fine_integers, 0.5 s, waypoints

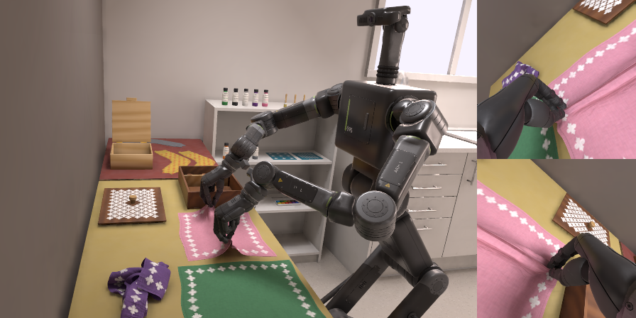R 519 -127 52, 0 0 -100, 100 -3 0, 0, tips 14 41 125, 24 50 125, 7 52 125, -10 40 59, -21 40 53. L 524 121 51, -1 0 -100, -100 3 1, 0, tips 16 -40 125, 25 -49 125, 5 -49 125, -10 -40 58, -21 -40 52. Base. Camera 788 1104 587, -26 -92 -28, -96 25 7
51918,-12708,5206,-22486,-21874,9,0,1442,4073,12480,2360,4969,12539,724,5177,12550,-950,4031,5901,-2081,3991,5342,52438,12132,5068,21886,-22477,-56,0,1569,-3967,12496,2486,-4945,12547,539,-4909,12507,-964,-4011,5766,-2128,-4008,5232,0,0,0

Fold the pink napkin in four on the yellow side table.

55982,-12816,15369,-22348,-22093,12,0,1647,6073,11671,2081,4023,12136,575,4276,12055,-999,4170,5624,-2092,4089,5109,56121,12129,15298,22086,-22327,-34,0,1678,-5860,11770,2127,-4101,12179,537,-4166,12126,-993,-4241,5587,-2124,-4101,5138,14,-3,0
